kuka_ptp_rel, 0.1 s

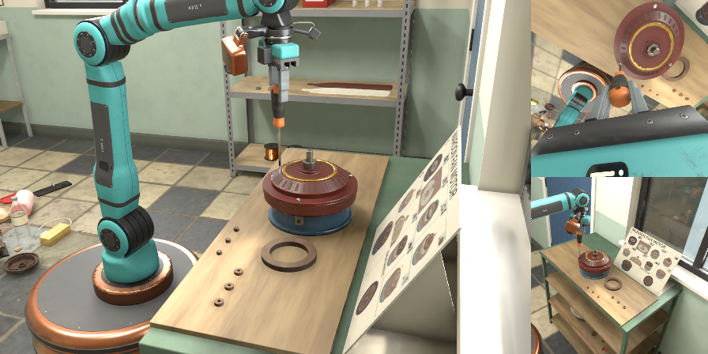R joints 17 -2 83 0 99 125, 602 -160 289, -1 1 -100, 62 -79 -1, 31. Base. Camera 832 -1323 620, -21 89 -41, 98 21 -4

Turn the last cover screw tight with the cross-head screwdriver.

PTP_REL {A1 -0.04, A2 -0.06, A3 0.15, A4 -0.28, A5 -0.04, A6 -12.15}
GRIP(0.0)
